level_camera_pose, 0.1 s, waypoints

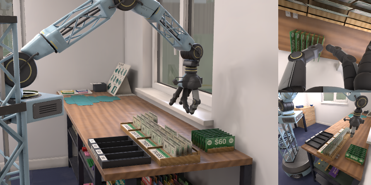R 245 362 1799, -2 100 0, -46 0 89, 7, tips 0 -17 176, 30 122 159, 0 13 178, -30 122 159. Base. Camera 539, 0 15 99, 100 0 0
R561591700498600500454500589007t500500500i500500500m500500500r500500500 B500500500

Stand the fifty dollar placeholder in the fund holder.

R575594703500600500465500594007i500503497r500503497
